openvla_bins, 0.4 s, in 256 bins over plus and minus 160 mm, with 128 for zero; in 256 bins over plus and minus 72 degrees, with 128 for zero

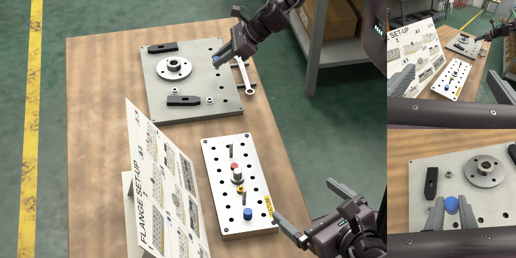R 68 -199 1740, -73 50 47, -4 -71 70, 20. L 202 130 1082, -45 -39 80, 85 -47 25, 110. Base. Camera 1208, -4 -70 -71

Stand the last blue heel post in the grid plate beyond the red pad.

135 182 68 127 115 116 1 128 128 128 128 128 128 255 128 128 128
